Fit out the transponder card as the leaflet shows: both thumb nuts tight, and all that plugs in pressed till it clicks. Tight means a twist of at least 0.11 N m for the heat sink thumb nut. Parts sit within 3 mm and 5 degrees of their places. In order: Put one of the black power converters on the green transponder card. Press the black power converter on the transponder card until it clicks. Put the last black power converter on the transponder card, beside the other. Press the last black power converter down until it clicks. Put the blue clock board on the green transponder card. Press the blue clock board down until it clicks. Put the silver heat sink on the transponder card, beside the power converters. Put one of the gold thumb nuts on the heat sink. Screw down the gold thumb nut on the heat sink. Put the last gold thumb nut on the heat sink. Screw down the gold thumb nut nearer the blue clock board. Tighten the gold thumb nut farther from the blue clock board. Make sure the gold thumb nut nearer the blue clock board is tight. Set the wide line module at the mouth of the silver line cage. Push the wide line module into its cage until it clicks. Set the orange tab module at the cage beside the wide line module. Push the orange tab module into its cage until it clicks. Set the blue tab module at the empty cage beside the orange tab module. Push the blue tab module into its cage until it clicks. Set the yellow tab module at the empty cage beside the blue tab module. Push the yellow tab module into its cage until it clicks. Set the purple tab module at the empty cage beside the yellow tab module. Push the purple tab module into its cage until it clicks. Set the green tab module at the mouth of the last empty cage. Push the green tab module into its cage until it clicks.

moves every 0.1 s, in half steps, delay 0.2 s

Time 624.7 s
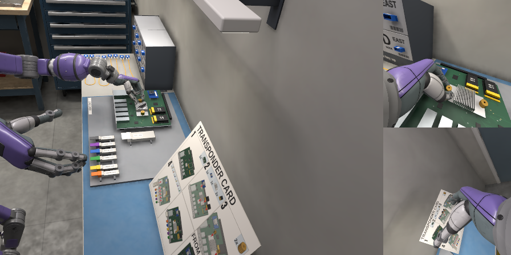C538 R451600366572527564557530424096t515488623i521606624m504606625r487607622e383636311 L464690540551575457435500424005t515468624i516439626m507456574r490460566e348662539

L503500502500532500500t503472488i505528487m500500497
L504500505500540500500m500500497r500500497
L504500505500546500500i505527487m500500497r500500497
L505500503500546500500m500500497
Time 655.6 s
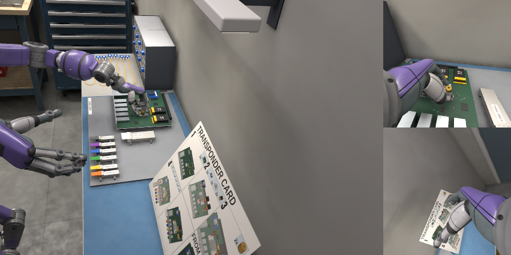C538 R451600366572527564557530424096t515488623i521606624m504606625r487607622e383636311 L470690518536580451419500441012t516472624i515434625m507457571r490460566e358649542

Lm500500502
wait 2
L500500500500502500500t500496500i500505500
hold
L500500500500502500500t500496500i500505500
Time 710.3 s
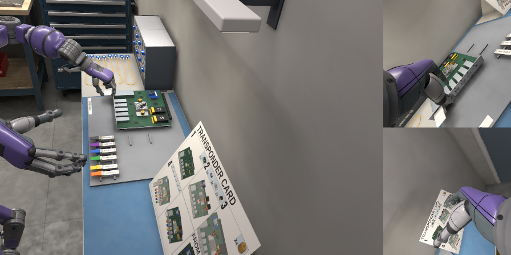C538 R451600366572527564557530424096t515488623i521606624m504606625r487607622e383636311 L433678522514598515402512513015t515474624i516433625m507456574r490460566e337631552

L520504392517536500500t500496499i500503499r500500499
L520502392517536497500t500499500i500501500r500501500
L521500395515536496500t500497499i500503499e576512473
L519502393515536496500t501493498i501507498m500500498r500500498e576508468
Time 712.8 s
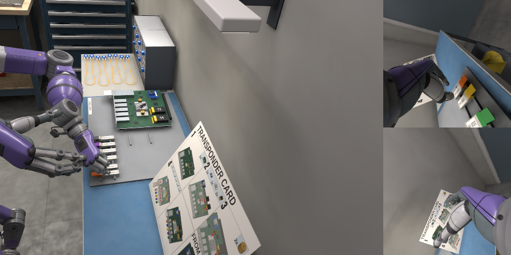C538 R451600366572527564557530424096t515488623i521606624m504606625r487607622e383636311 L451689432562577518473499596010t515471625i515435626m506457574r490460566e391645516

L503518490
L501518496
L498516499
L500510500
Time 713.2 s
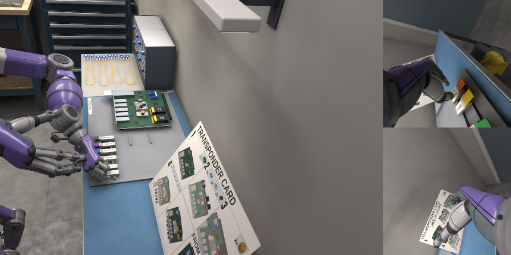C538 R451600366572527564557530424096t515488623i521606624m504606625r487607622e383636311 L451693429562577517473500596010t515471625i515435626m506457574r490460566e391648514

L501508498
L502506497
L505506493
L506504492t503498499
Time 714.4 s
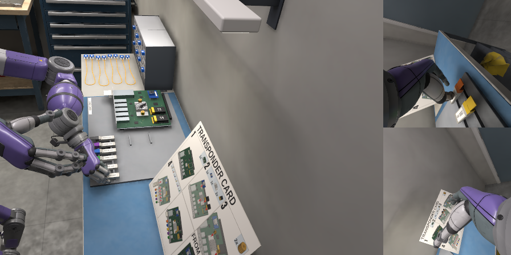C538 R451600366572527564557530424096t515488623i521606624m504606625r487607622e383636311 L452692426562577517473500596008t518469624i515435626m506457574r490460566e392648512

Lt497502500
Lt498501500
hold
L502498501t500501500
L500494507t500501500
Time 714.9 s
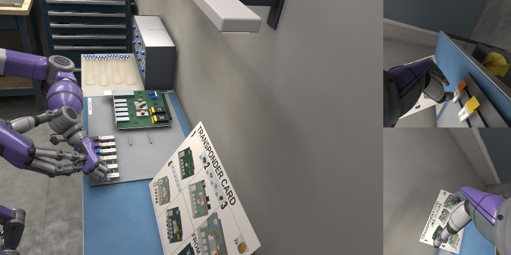C538 R451600366572527564557530424096t515488623i521606624m504606625r487607622e383636311 L452691426562577517473500596010t515471624i515435626m506457574r490460566e392648512

L497490515
L493488520
L493488520
L496494517
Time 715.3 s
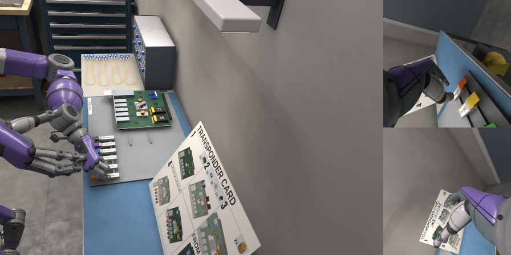C538 R451600366572527564557530424096t515488623i521606624m504606625r487607622e383637311 L451690429562577517473500596011t515472624i515435626m506457574r490460566e391647514

L497498508
L499500504
hold
hold
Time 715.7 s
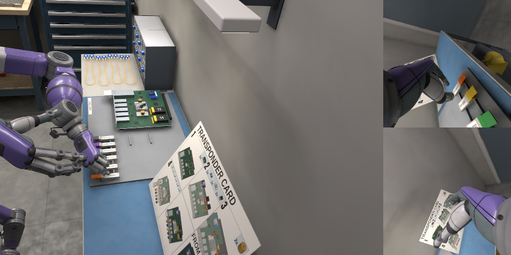C538 R451600366572527564557530424096t515488623i521606624m504606625r487607622e383637311 L450689431562577517473500596011t515472624i515435626m506457574r490460566e390646516

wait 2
L501510496
L502522494500502500500
L502528494e499508494
L501526496500502500500
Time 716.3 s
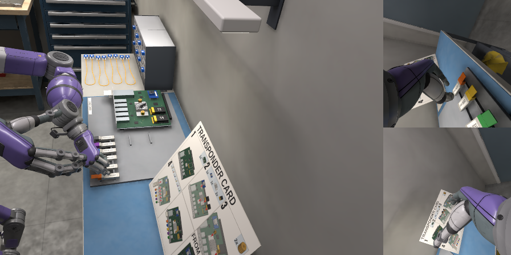C538 R451600366572527564557530424096t515488623i521606624m504606625r487607622e383636311 L451690431562577517473500596011t515472624i515435626m506457574r490460566e390647516

L501522498
L500520500
L500514500
L500508500
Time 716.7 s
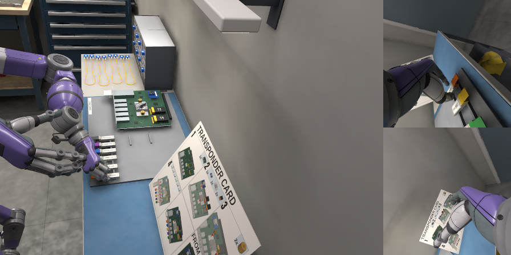C538 R451600366572527564557530424096t515488623i521606624m504606625r487607622e383637311 L451695430562577516474500597011t515472624i515435626m506457574r490460566e390649515

L500502500
hold
hold
hold
hold
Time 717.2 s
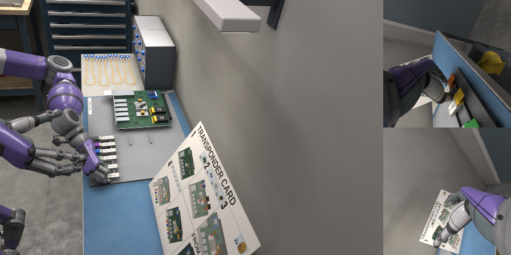C538 R451600366572527564557530424096t515488623i521606624m504606625r487607622e383637311 L451697430562577516474500597011t515472624i515435626m506457574r490460566e389650515

Lt500495500i500505500
hold
Lt500495500
Lt500496499i501506498m500500499r500500499
Lt501490497i502511496m500500497r500500497
Lt501486495i502515494
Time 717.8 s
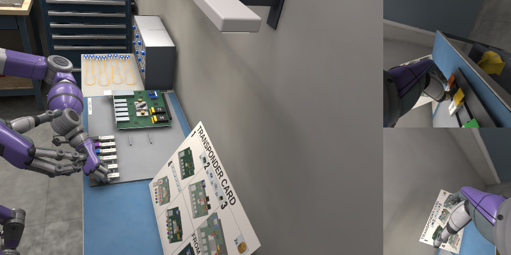C538 R451600366572527564557530424096t515488623i521606624m504606625r487607622e383637311 L451697430562577516474500597006t515469625i515438626m506457574r490460566e389650515

L500488500t501485495i502513495m500500497r500500497
L500468500t501485495i502514495m500500497r500500497
L496448512m500500497
L489432536m500500497r500500497
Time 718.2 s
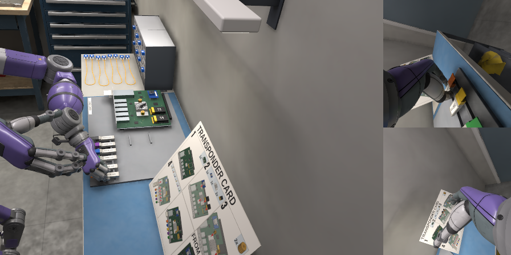C538 R451600366572527564557530424096t515488623i521606624m504606625r487607622e383637311 L451694430562577516474500597005t515468624i516440625m506456571r490460562e390648515

L482440563
L475462587m500500497r500499497
L471484600e433468580
L470494604m500500497r500499498e423470578
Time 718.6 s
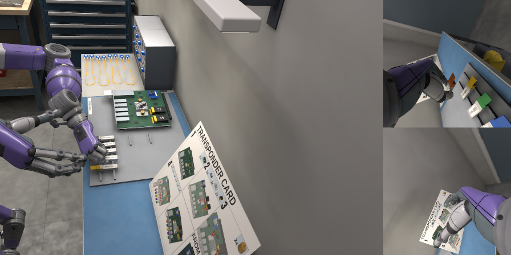C538 R451600366572526564557530424096t515488623i521606624m504606625r487607622e383637311 L447682443562577516474500597005t515468624i516440625m506456568r490459559e384640527

L470500601e417472569
L471500602m500500497r500499498
L470502604
L470500604
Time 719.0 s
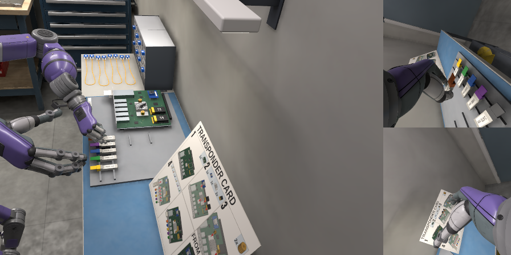C538 R451599366572526564557530424096t515488623i521606624m504606625r487607622e383637311 L441681466562576516475500597005t515468624i516440625m506456564r490458557e366633543

L470500601
L470500604
L470500604
L471500602
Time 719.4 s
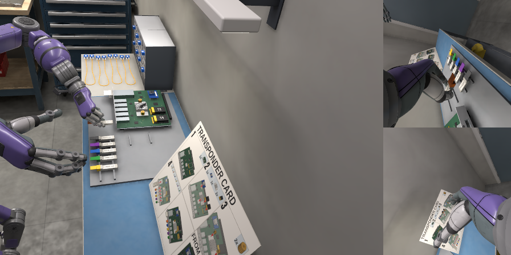C538 R451600366572526564557530424096t515488623i521606624m504606625r487607622e383637311 L434681488562577516475500597005t515468624i516440625m506456563r490458556e345628551

L471502602500502500500
L470502604
L470502601
L470504601
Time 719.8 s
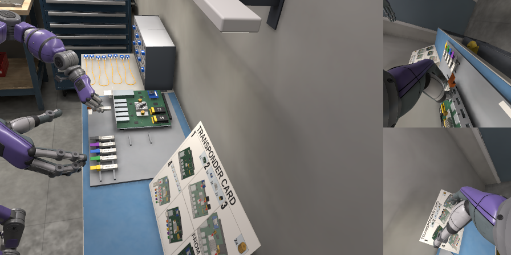C538 R451600366572526564557530424096t515488623i521606624m504606625r487607622e383637311 L428681511563576516475501597005t515468624i516440625m506456563r490458556e328625553

L474514589
L480530574
L488542548
L496548519
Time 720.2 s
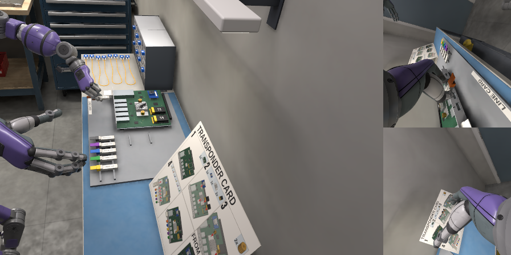C538 R451600366572527564557530424096t515488623i521606624m504606625r487607622e383637311 L423685530563577515475501597005t515468624i516440625m506456563r490458556e319625553

L504540505
L513522502
L513510502
hold
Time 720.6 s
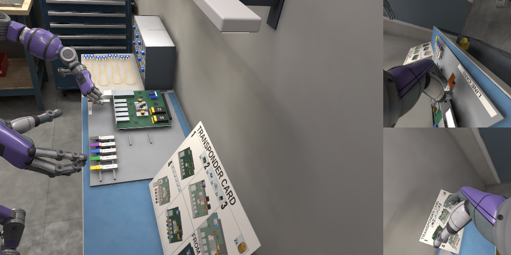C538 R451600366572527564557530424096t515488623i521606624m504606625r487607622e383636311 L423693533562577515475501597005t515468624i516440625m506456563r490458556e322627553

hold
hold
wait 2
L504500501502498501500
L508500503503496502500
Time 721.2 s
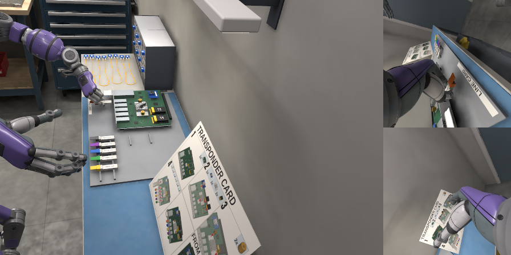C538 R451600366572527564557530424096t515488623i521606624m504606625r487607622e383636311 L424693533562577516475501597005t515468624i516440625m506456563r490458556e323627553

L509500501503496502500e509494501
L507498500e509492501
L509498501
L511500505
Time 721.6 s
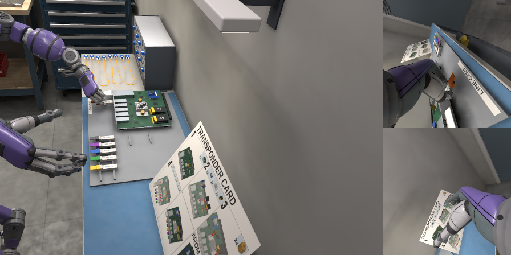C538 R451600366572527564557530424096t515488623i521606624m504606625r487607622e383637311 L426693534561577518473498596005t515468624i516440625m506456563r490458556e324626553

L511500505
L509500501
Lt502485496i502513496m500499500r500499500
L502500501
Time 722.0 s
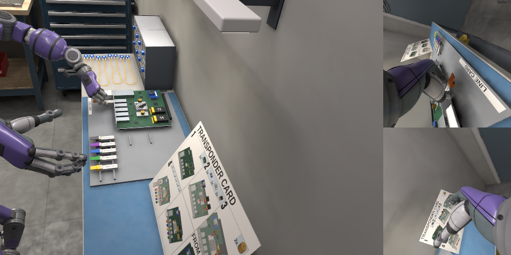C538 R451600366572527564557530424096t515488623i521606624m504606625r487607622e383637311 L428693534561577518473498596005t515468624i516440625m506456563r490458556e327627553

hold
hold
hold
L509500501
L515500503
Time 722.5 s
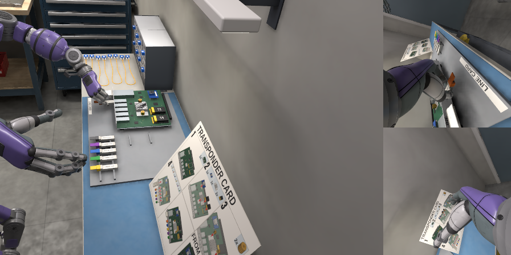C538 R451600366572527564557530424096t515488623i521606624m504606625r487607622e383636311 L428693534561577518473498596005t515467624i515439626m506455563r490457556e327627553

L518500506
L517500504
L513500502
L510500503
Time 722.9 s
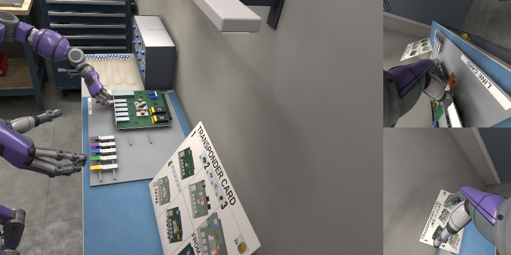C538 R451600366572527564557530424096t515488623i521606624m504606625r487607622e383636311 L431693535561577518473499596005t516467624i515439626m506455563r490457556e330627553

hold
hold
hold
Lt499493498i501507498
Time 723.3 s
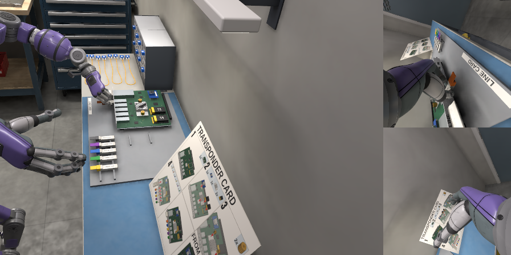C538 R451600366572526564557530424096t515488623i521606624m504606625r487607622e383636311 L432693535561577518473498596005t517467624i515439626m506455563r490457556e331627553

Lt499500500i500501500
Lt500501500i500499500
L506500502t500501500i500498500
Lt500502500i500498500
Lt500502500i499497500
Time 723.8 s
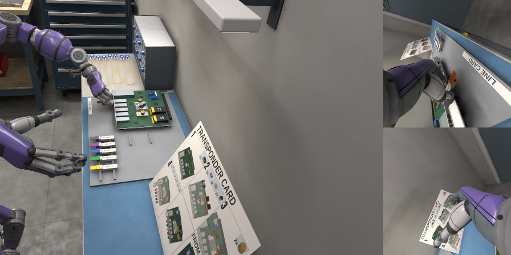C538 R451600366572527564557530424096t515488623i521606624m504606625r487607622e383637311 L433693536561577518473498596008t517469625i516438626m506455563r490457556e331627553

hold
Li499497500
hold
hold
Li500498500
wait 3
L500496500
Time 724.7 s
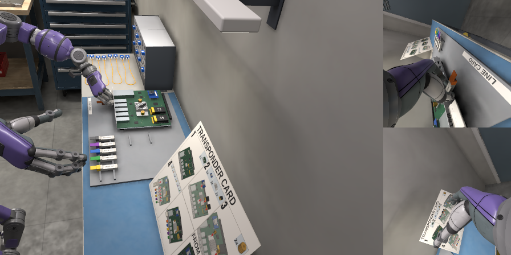C538 R451600366572527564557530424096t515488623i521606624m504606625r487607622e383637311 L433693536561577518473498596011t517471625i515434625m506455563r490457556e331627553

L500490500
L500480500
L500468500
L500464500i500501500m500501502r500501502
L500470500
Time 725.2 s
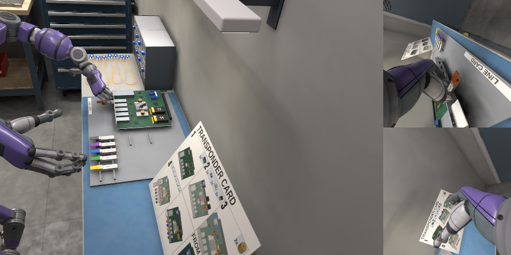C538 R451600366572527564557530424096t515488623i521606624m504606625r487607622e383637311 L433690536561577518473498596012t517471625i515434625m506455563r490457556e330626553

L500480500t499500500m500500502r500501503
Li500501500m500500504r500501505
Lr500502506
Lt499500500m500502505r500501505
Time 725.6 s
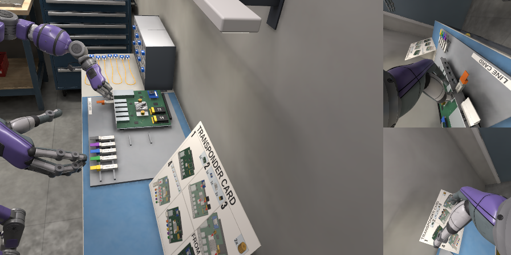C538 R451600366572527564557530424096t515488623i521606624m504606625r487607622e383637311 L433684536561577518473498596011t517471625i515434625m506456565r490458558e329625553

Lm500502504r500501504
L500500500498494503500t499506500i500495500m500501504
L501498498496482509500t499511500i500490500
L500496497491466513500t500516500i500485500r500500501
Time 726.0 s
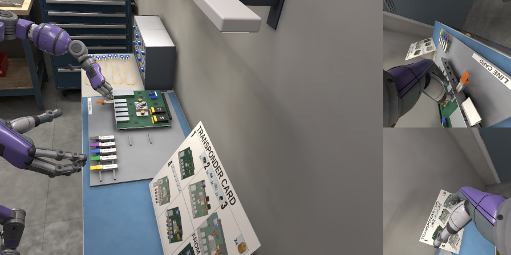C538 R451600366572527564557530424096t515488623i521606624m504606625r487607622e383637311 L433684536561577519473498596010t516471625i515434625m506458571r490460565e329625553

L499494494487450518500t500517500i500483500m500499502
L496494495483442520500t500518500i500482500
L496496495479438519500t500518500i500482500
L497500498476436517500e507490500
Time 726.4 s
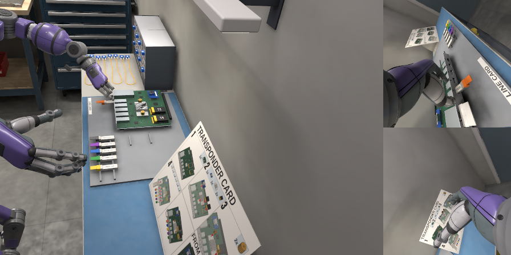C538 R451600366572527564557530424096t515488623i521606624m504606625r487607622e383636311 L432684535545585528447500585037t515489625i515416626m506457573r490460566e329624553

L496500499474438513500
L496498499473438510500
L493500500473436508500
L494500501472438505500
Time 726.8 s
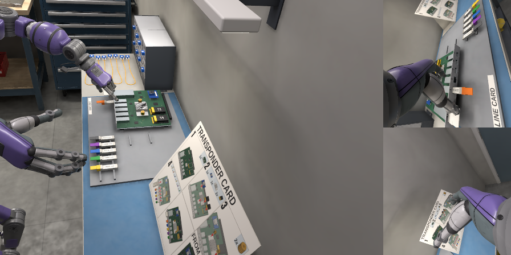C538 R451600366572527564557530424096t515488623i521606624m504606625r487607622e383637311 L430684535521594527414505551060t515504625i515401626m506457574r490460566e330622553

L494502501473442500500
L494502501474446499500
L493502503478452497500
L494504501482458494500
